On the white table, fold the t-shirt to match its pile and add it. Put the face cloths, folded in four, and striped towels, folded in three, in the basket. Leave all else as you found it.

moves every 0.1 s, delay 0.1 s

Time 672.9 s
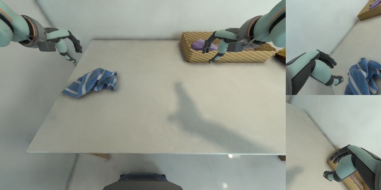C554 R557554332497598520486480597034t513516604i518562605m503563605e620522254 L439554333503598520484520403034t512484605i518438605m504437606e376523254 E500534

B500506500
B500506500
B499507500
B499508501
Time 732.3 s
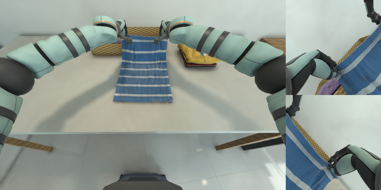C554 R523565388494584553491446584000t512535603i519546605m503546604e580541291 L475565389508584553489554417000t514464603i518452605m504455604e417543292 E500534

R499506476497500499500 L499507476e488500496
R499508477497500499500 L500508477497500500500
R499511478497500500500 L499510477497500500500
R500512478497500500500 L500512478497500500500
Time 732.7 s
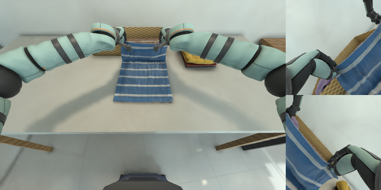C554 R523570379495586550490450586000t512535603i519546605m503546604e586543289 L475570379507586550488550414000t514465603i518452605m504455604e410544290 E500534

R500512478497500500500 L500512479497500500500
R500513478497500500500 L500512478497500501500
R500513479497500499500 L500512478497500501500
R500513479 L500513479
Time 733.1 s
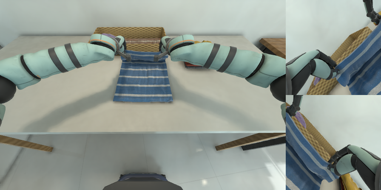C554 R523576369495588546490453588000t512535603i519546605m503546604e590545287 L475576370506588546488547412000t514465603i518452605m504455604e406546288 E500534

R499513479498500500500e505504497 L499514480498500500500
R499515480497500500500 L500515481497500500500
R500516482 L501516482
R500516483499500500500 L500517483
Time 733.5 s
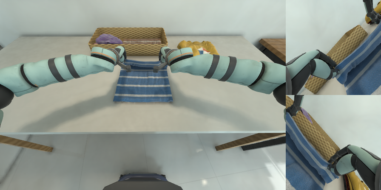C554 R522583362495590544490456589000t512535603i519546605m503546604e593547286 L475583363506590544488544411000t514465603i518452605m504455604e404549286 E500534

R500515486 L500515485e497507498
R500514488 L500514487
R500511491 L500511491
R500507494 L500507494499500500500
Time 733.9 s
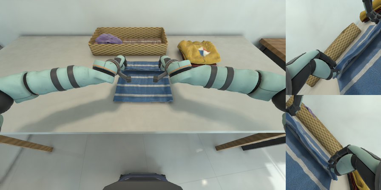C554 R522590356495590544490456589000t512535603i519546605m503546604e595552284 L475590356506590544488544411000t514465603i518452605m504455604e401553284 E500534

R500503496
L500499498
hold
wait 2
R500498497 L500499497
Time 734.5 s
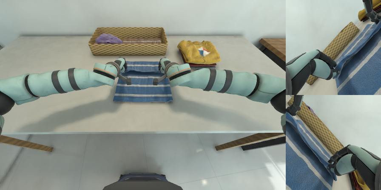C554 R522592355495590543490456589000t512535603i519546605m503546604e595553284 L475592356506590543488543411000t514465603i518452605m504455604e401554284 E500534

R500498495 L500499495500501501500
R500499495500499500500 L500499494
R499499495 L500499494
R499499494 L500499495
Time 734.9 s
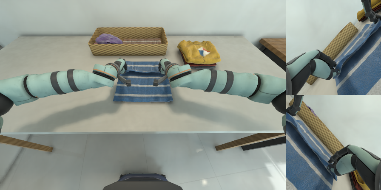C554 R522592354495590543489456589000t512535603i519546605m503546604e596553284 L475592354506590543487543411000t514465603i518452605m504455604e400554284 E500534

R500499495 L500499495
R500499497
L500498498
hold
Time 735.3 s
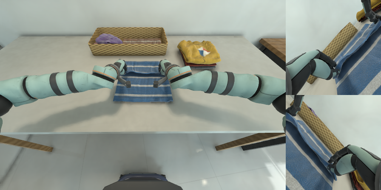C554 R522592353495590543489456589000t512535603i519546605m503546604e596553283 L475592353506590543487543411000t514465603i518452605m504455604e400554284 E500534

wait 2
R500498497499500500500t502510497i498491497 L500498498t500488495i499510496m500503499
R500498496498500500500t501503499i498497499m501501501 L500498497499500500500t499495498i499505498m500499500
R500498496496500499500t501494501i499504500m500505501e498493502 L500498496497500500500t498506501i500497500m500493501
R500497495495500499500t501493501i500504500m500504501 L500498495496500501500i500499500m500495501
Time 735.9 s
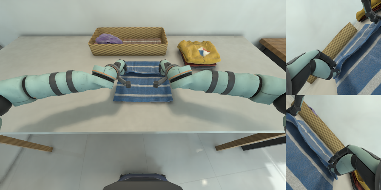C554 R522592351495591540489460591001t512534603i518547605m503548604e596552284 L474592352506591541487541410001t514466604i518451605m504453605e400554284 E500534

R500497494495500499500t501487501i500510500m500509501 L500497494495500501500t499513501i500493500m500490501
R500498494494500499500t500494501i500504501m500503501 L500497494494500501500t499506500i500498500m500497500
R500497495494501500500t500492500i500507500m500506500 L500497495494500501500t500507500i500494500m500494500
R500497495494501500500t500498500i500502500m500502500 L500497495494499501500t500502500i500498500m500499500
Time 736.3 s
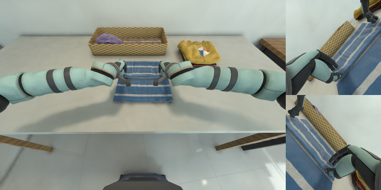C554 R522592349496595532489468594018t512524604i518555606m503555605e596549284 L474592350504594533486533407016t512475604i518447605m504446605e400551284 E500534

R500497495494500499500t500494500i500505500m500506500 L500497495494499501500t500506500i500493500m500494500
R500497496494500499500t500498500i500502500m500502500 L500497496494500501500t500502500i500498500m500498500
R500497496494500499500t500495500i500505500m500505500 L500498497494500500500t500506500i500494500m500494500
R500498497495500499500t500498500i500502500m500502500 L500498497495500500500t500502500i500498500m500498500
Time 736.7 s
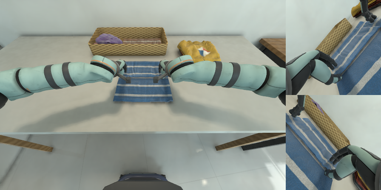C554 R522591348497597524489475596026t512520604i518559605m503559605e595547285 L474591348503597525487525404024t512479604i518442605m503442605e401549285 E500534

R500498498496501500500t500497500i500503500m500503500 L500497497496500501500t500504500i500496500m500496500
R500498498
R500498498499500500500 L500498498499500500500
hold
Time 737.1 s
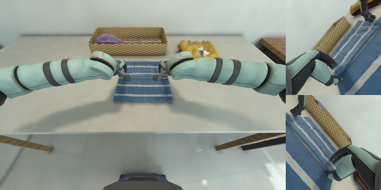C554 R522591347498598519490481598032t512517604i518562605m503562605e594546285 L474591347503598520486520403033t512483604i518438605m503438605e401548285 E500534

L500499499
hold
hold
hold
R500497496 L500497496499499500500
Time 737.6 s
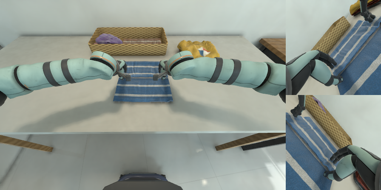C554 R522591347498598519490481598033t512517604i518562605m503562605e594546285 L474591347503598520486520403033t512483604i518438605m503438605e401548285 E500534

R501495492499501500500 L500495492
R501493488498501499500 L499493488498499500500e499493500
R501492484498501499500 L499492484497499500500i500501500m500501500e498491499
R502493480497502500500 L499492480497498501500
